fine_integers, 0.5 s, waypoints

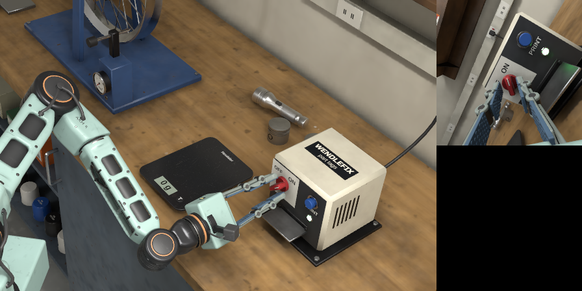R 503 377 121, 69 72 0, 49 -47 -73, 30. Camera 482 -714 1142, -6 76 -64, 99 13 5
50264,37676,12110,-16984,160,-11666,2992

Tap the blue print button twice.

48899,35623,12045,-17712,450,-12905,2993
